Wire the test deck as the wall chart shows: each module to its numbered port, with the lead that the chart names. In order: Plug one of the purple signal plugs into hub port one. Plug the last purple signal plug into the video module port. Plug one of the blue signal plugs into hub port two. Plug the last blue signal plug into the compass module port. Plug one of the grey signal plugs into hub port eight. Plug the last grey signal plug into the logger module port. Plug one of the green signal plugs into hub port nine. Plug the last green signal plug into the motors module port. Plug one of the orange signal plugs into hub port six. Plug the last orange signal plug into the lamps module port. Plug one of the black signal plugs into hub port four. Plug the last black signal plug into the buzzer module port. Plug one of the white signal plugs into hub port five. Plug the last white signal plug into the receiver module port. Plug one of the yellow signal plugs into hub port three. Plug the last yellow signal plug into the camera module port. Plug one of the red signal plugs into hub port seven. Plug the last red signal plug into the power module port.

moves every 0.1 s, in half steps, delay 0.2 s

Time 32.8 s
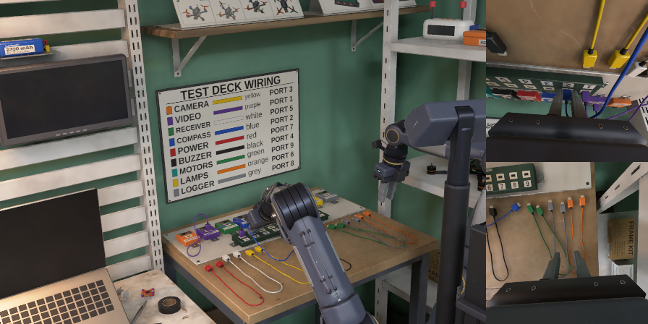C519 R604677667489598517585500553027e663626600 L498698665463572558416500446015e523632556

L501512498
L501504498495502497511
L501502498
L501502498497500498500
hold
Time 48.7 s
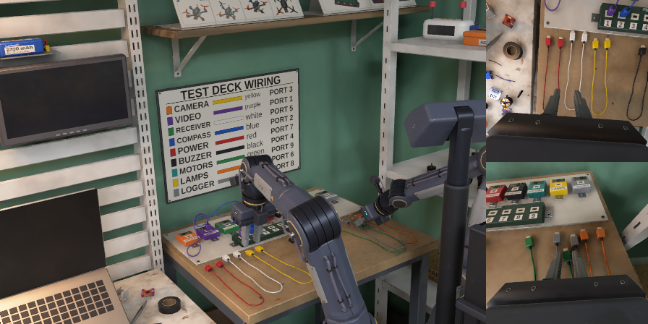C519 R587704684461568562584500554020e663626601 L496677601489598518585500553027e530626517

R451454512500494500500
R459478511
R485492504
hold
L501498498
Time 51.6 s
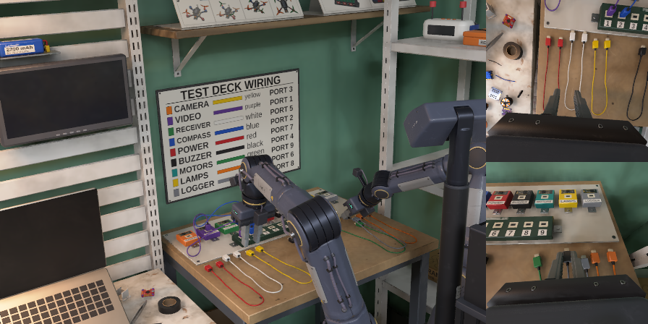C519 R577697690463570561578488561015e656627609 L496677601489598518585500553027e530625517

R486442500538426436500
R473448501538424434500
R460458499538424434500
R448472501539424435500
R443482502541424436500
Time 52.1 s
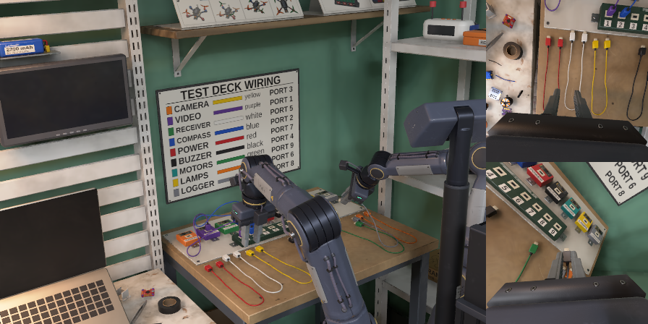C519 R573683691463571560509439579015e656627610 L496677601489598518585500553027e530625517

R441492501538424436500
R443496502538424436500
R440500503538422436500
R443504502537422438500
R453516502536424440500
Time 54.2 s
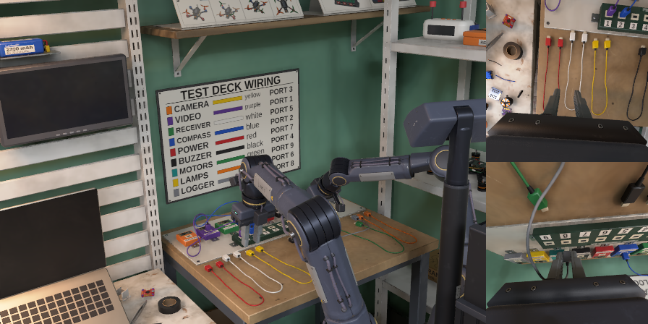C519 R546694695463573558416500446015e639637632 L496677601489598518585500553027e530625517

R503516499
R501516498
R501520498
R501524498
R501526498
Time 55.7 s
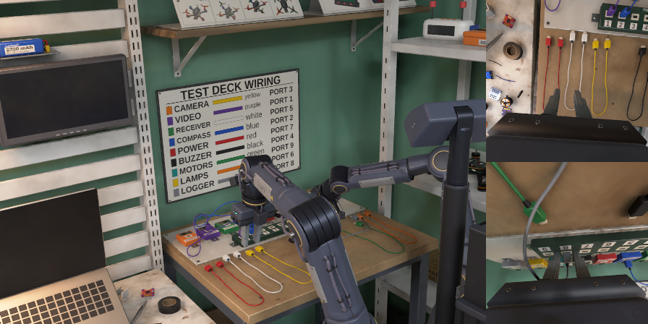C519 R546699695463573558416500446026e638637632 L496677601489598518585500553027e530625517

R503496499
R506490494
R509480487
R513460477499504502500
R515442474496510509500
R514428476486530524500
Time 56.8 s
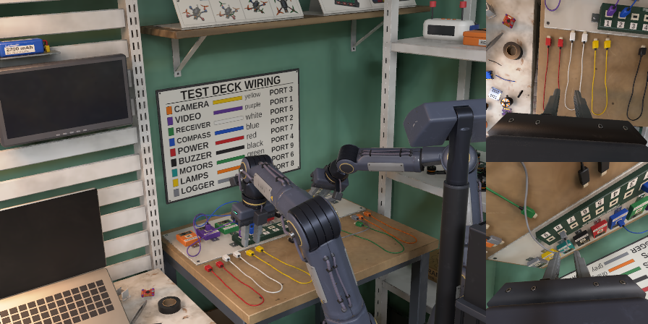C519 R553677689463572558409460492026e646631622 L496677601489598518585500553027e530625517

R579482508462576564500
R578492507463572562500
R581500509463572562500
R581504509460572562500
R577512508460572562500
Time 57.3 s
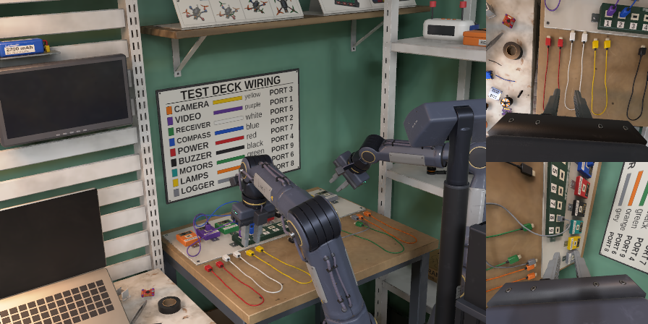C519 R572673691461570559461429558026e657627610 L496677601489598518585500553027e530625517

R571524509460570562500
R556544506460570562500
R538560504460572562500
R520564499460572562500
R510560500460570562500
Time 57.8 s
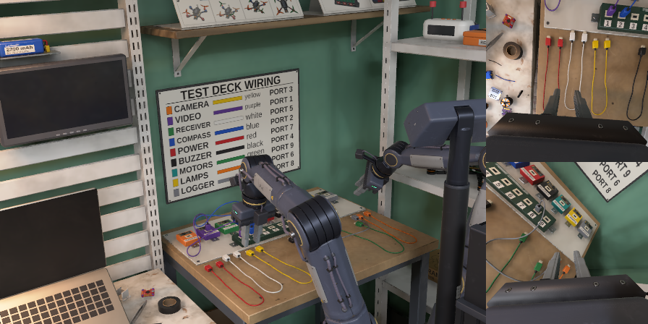C519 R588681694460569560542456579026e663626602 L496677601489598518585500553027e530625517

R502544497467556553500
R501528498476542539500
R499510497487522520500
R499502497496508507500
hold
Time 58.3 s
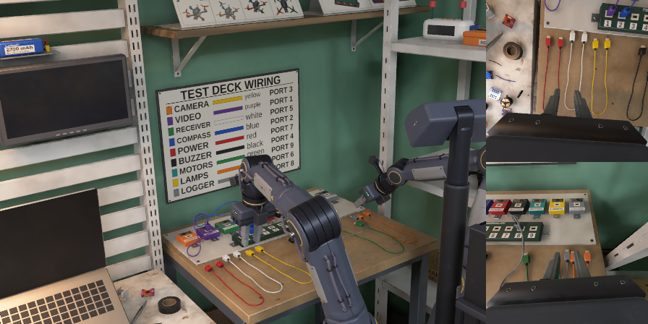C519 R589691694459568560582500557026e662626603 L496677601489598518585500553027e530625517

R501498498500500500500
hold
hold
R501524496500502500484
R500550493502506501500
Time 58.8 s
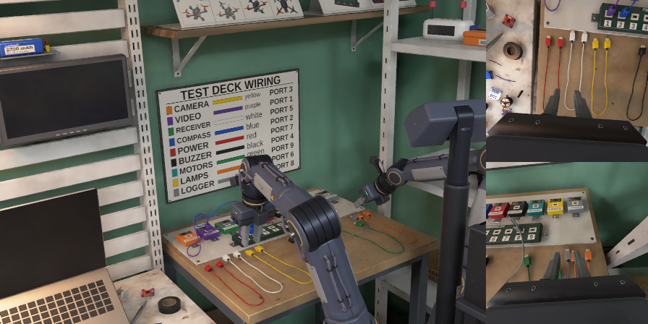C519 R589691694459568560583500556026e662626603 L496677601489598518585500553027e530625517

R500564493
R501558496
R502536497500502500500
hold
hold
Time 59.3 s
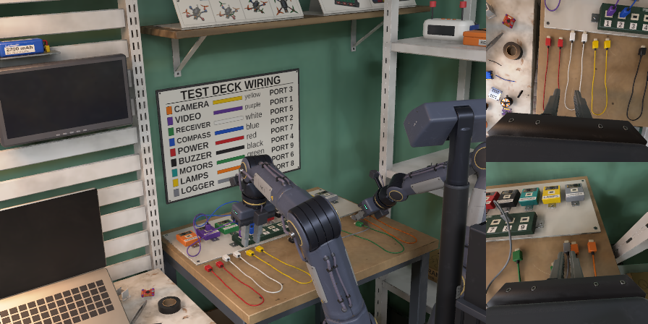C519 R589704693460568562584500554010e660627607 L496677601489598518585500553027e530625517

R501498498500500500490
hold
R497498498
R482496498
R468496498501500498512
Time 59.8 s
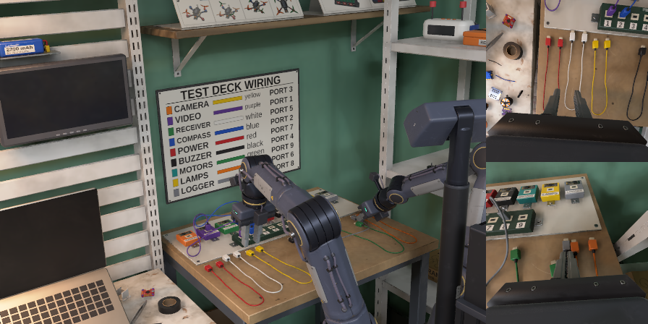C519 R588705693461568562585500553002e659627607 L496677601489598518585500553027e530625517

R473496497
R488498497500500500500
hold
hold
hold
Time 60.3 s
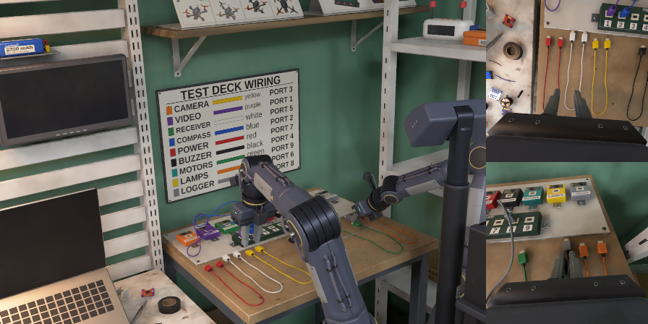C519 R584704692461568562585500553014e657627609 L496677601489598518585500553027e530625517

R500494500500500500513
R502478501500498500500
R503458499
R503448502500494500500
R501450503500490500500
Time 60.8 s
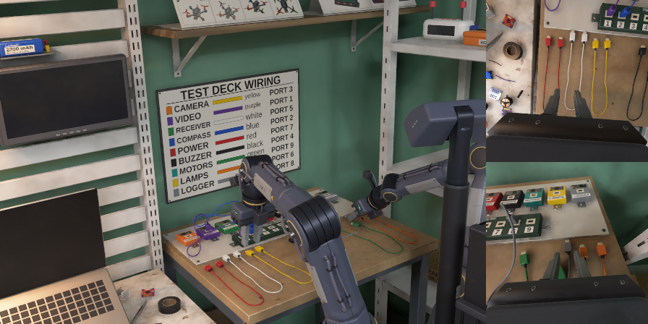C519 R584700693461568562584500554027e659627608 L496677601489598518585500553027e530625517

R501468503500492500500
hold
hold
R501498498
hold
R499500502
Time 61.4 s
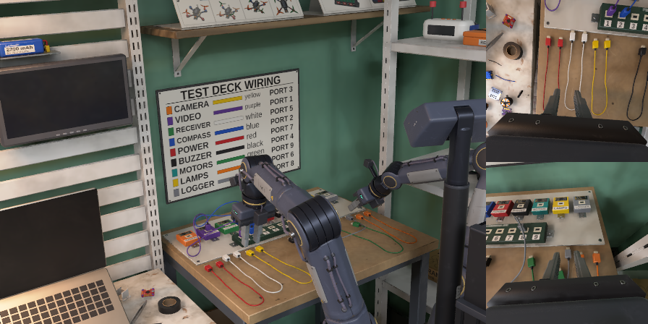C519 R584693693458568560581500558027e660627606 L496677601489598518585500553027e530625517

R490516515
R481532528
R483548525
R492552512
R500538500
hold
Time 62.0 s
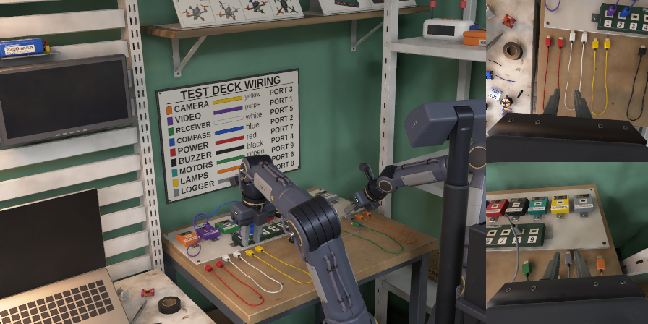C519 R581701698458569559581500558027e656628613 L496677601489598518585500553027e530625517

hold
R501498498500500500473
R500498500
hold
hold
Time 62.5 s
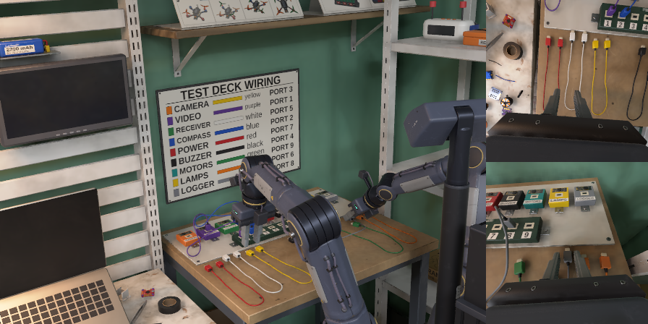C519 R581704698458568559581500558027e655628614 L496677601489598518585500553027e530625517

hold
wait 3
R501482498
R501460498499502502500
R501424498493510510500
R503396499485524522500
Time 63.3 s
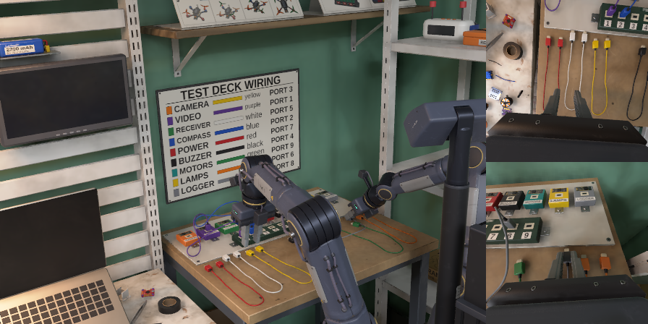C519 R581702698458568560582500558015e656628613 L496677601489598518585500553027e530625517

R502376501473546537500
R498370503463562552500
R495370511457572560500
R494374523455574564500
R489384545455576564500
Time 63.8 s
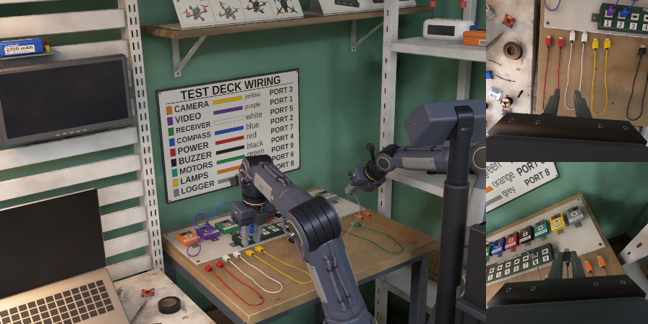C519 R581675699459569559591535523015e658627607 L496677601489598518585500553027e530625517

R485400569457574560500e448516566
R479426592458574559500
R477454605459572557500
R472486609461572558500
R473514607463572555500
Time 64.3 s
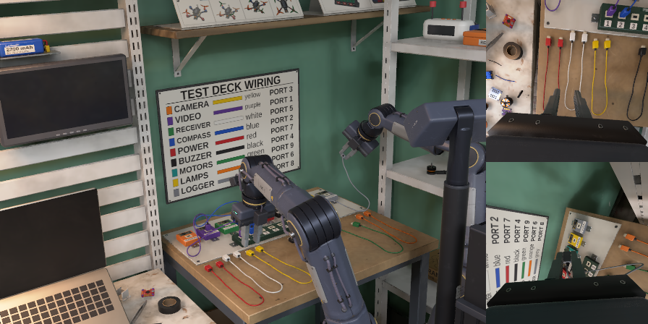C519 R577650715460571558551570449015e643632624 L496677601489598518585500553027e530625517

R479552592464574557500
R485588565462576559500
R495612535461576561500
R497626515460578560500
R497618508461576558500
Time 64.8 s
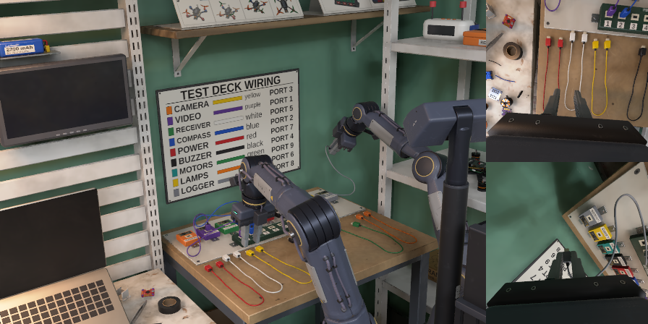C519 R571661737462572558472551419015e631642637 L496677601489598518585500553027e530625517

R493602510463572555500
R492574516471556543500e471512507
R489542517483532525500e461514508
R492514512493512510500e468510505
R497502505499504502500e484506502
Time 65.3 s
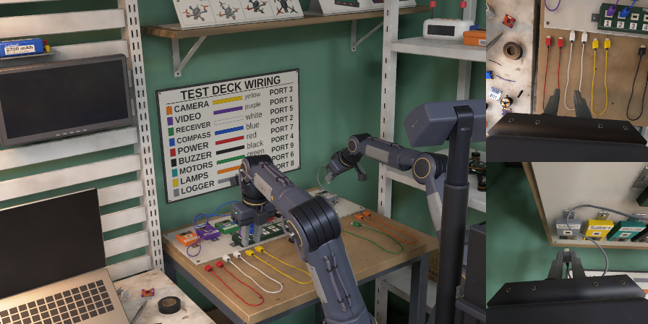C519 R569687741463573558417502444015e627643638 L496677601489598518585500553027e530625517

hold
hold
R502514494
R503528492
R503534495
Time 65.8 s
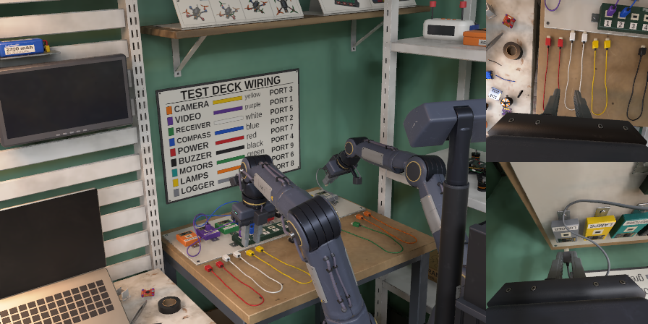C519 R568688742464573558415500447015e625644638 L496677601489598518585500553027e530625517

R502530497
R501522498e490504500
R501516498e487502498
R501514498e487502498
R501516498e490502500
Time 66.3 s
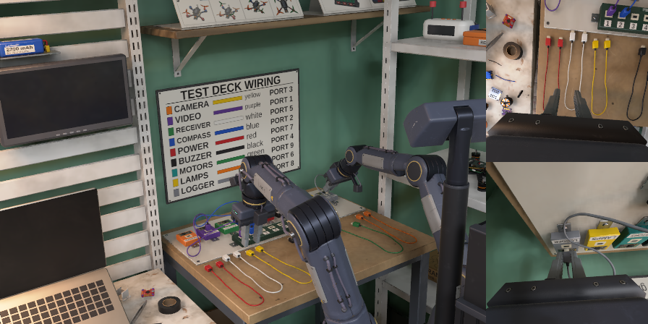C519 R568696741464573558415500447015e624644637 L496677601489598518585500553027e530626517

R501520498e489504502
R501524498e488506504
R501528498e487508505
R501528498e488508507
R501522498
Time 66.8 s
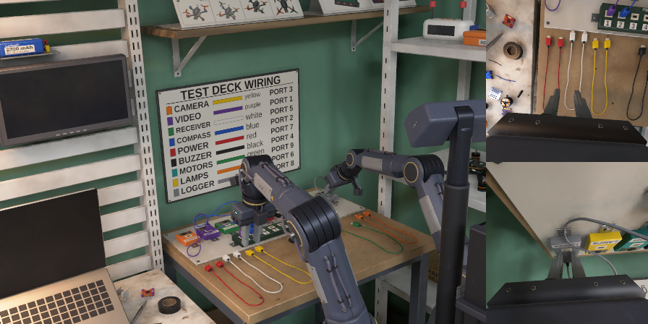C519 R568698741463572559415500447015e623643637 L496677601489598518585500553027e530626517

hold
R501522498495500497500
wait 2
R501512498
R501504498495500497511
R501502498
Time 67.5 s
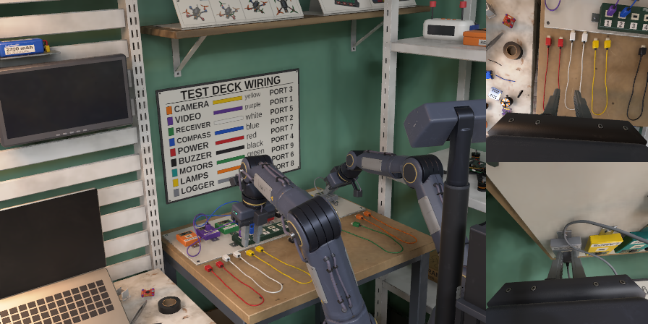C519 R568698741463572559415500447015e622643637 L496677601489598518585500553027e530626517

hold
hold
hold
hold
R502496497
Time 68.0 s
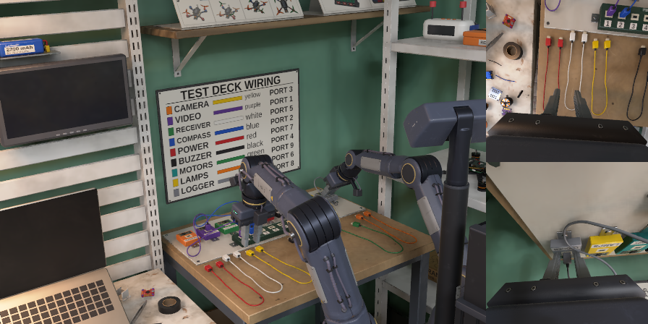C519 R568699741464573557415500447026e622644637 L496677601489598518585500553027e530626517

R506488492
R510474485e498484482
R514450476501498498500e502476472
R516430472503492495500
R516416477511474483500
R511406481523452470500
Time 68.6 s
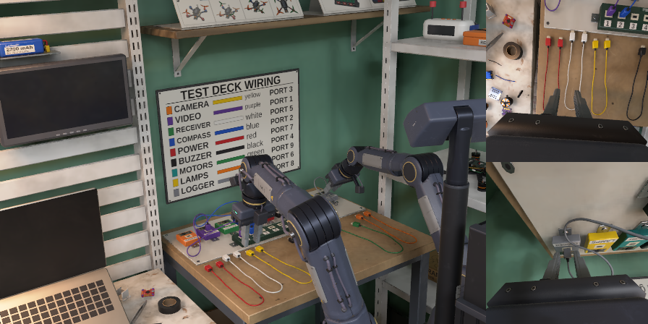C519 R570692738464573557416501446026e623639632 L496677601489598518585500553027e530626517

R505414467532436456500
R503424446536426450500
R497444423540420448500
R496464413542420449500
R493480406542422449500
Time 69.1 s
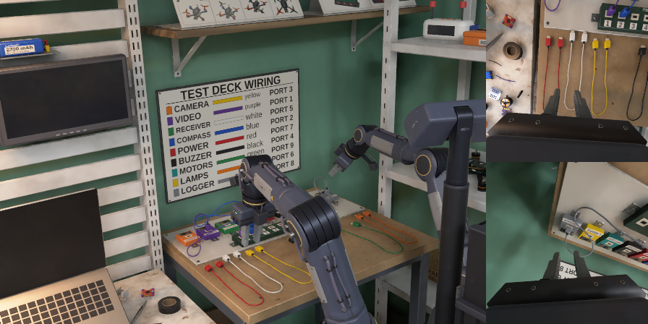C519 R572671728460572556458539418026e633632624 L496677601489598518585500553027e530626517

R493486403542422449500
R491494402544422450500
R493500403546420449500
R492504401546420449500
R494510402546422449500
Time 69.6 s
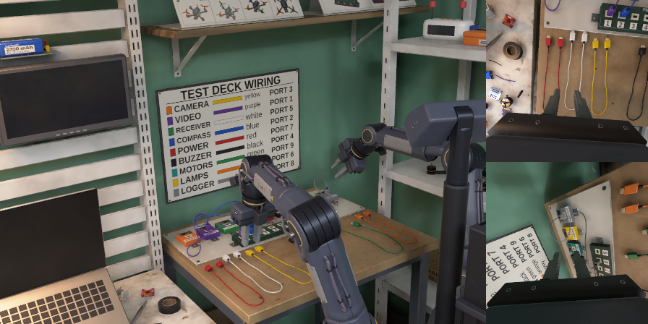C519 R570668705454571554537570439026e648626611 L496677601489598518585500553027e530626517

R492520405547422452500
R494534412549422453500
R495556432550422454500
R497574454552424455500
R500580476553424454500
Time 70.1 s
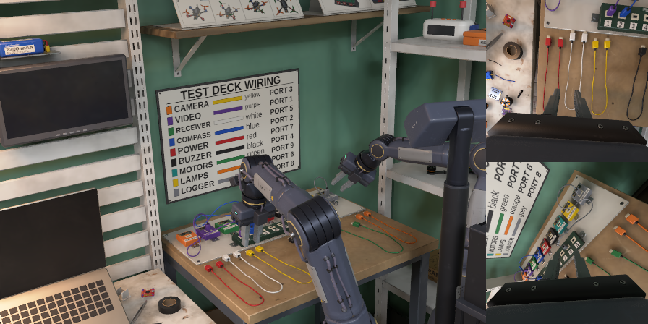C519 R568673682448569550583554512026e659626602 L496677601489598518585500553027e530625517

R501570488551428457500
R501552496542440466500
R501534498531456475500
R501514498519476486500
R501502498
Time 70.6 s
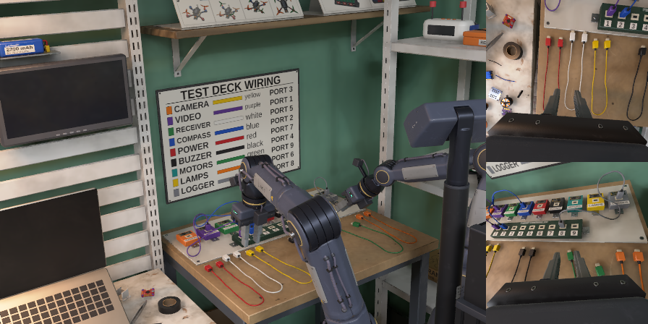C519 R568691677443568546567507574026e659626603 L496677601489598518585500553027e530625517

hold
R502498501500500500500
hold
R501498498
R498502499
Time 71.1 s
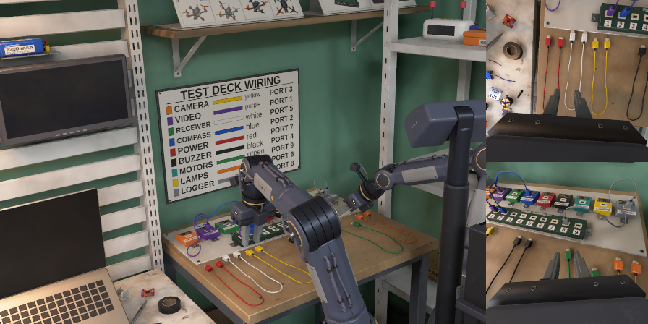C519 R568692677443568546562500578026e659626604 L496677601489598518585500553027e530625517

R486520510498500499500
R475542519497500498500
R479560517
R490560508
R497540501500502500500
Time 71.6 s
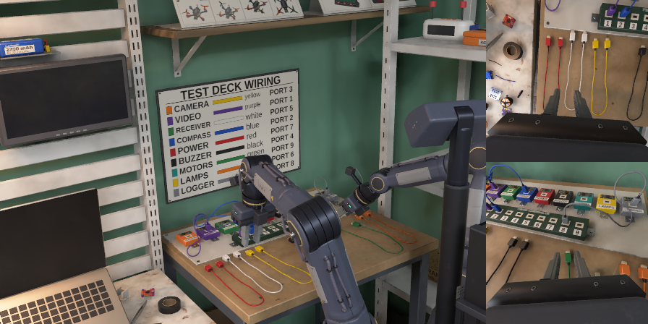C519 R564699680444569545562500578026e653626609 L496677601489598518585500553027e530625517

hold
R501498498
R503498499500500500474
hold
hold
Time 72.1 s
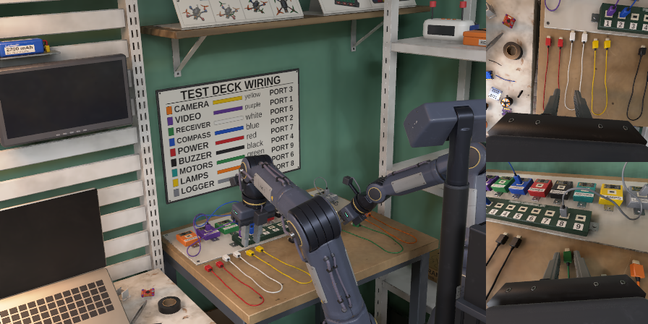C519 R564704681444570545563500578026e651627611 L496677601489598518585500553027e530626517

hold
hold
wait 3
R501494498
R501486498
R501472498494508506500
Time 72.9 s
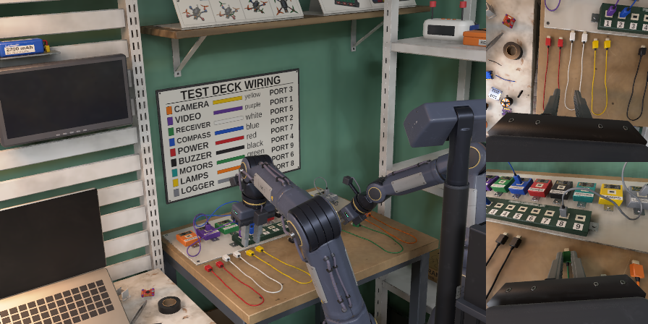C519 R564704681444570545563500578015e651627611 L496677601489598518585500553027e530625517

R501462498485522512500
R501456498470544523500
R498456499458562534500
R500452500449574543500
R500452500450576546500
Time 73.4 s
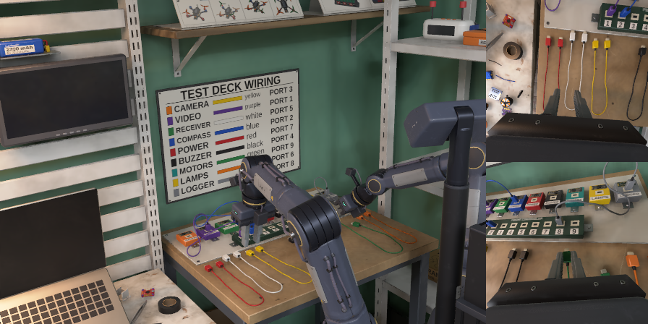C519 R564695681446570547580524556015e652626607 L496677601489598518585500553027e530625517

R501452503450578546500
R497456508451576544500
R493460514451578547500
R491464520453578548500
R488472528455578549500
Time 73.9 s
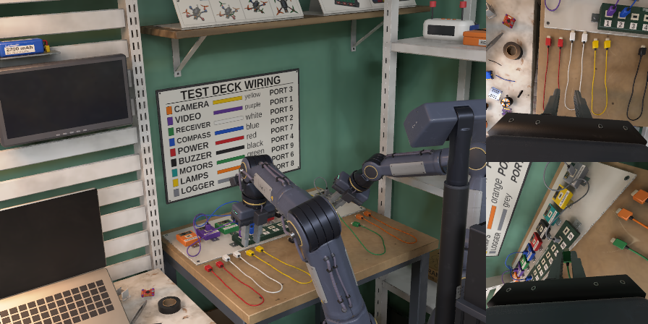C519 R563684683451571550573565478015e650624604 L496677601489598518585500553027e530625517

R486482534455578549500
R484492538456578550500
R483498539458580551500
R483504537461578551500
R484510535460578552500
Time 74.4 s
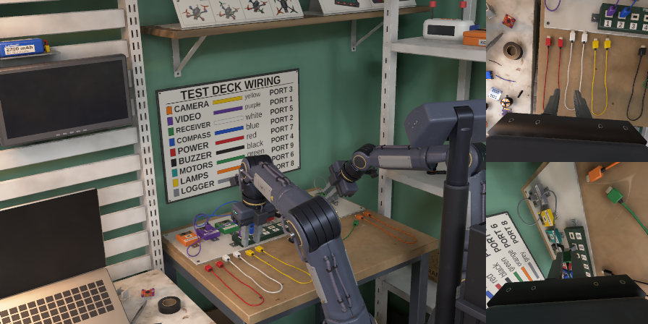C519 R559680691457572554506562422015e639624606 L496677601489598518585500553027e530626517

R487522527460578552500
R491532520461578554500e432504486
R492532516464576550500e415508472
R489522517470568545500e401514464
R490512515479548531500e417516473
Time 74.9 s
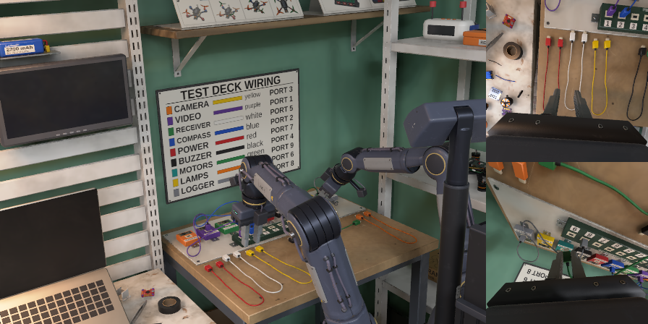C519 R555686698462573557432519429015e623625603 L496677601489598518585500553027e530625517

R493504510490524518500e450512485
Re476508496
R502500501499502502500
hold
hold
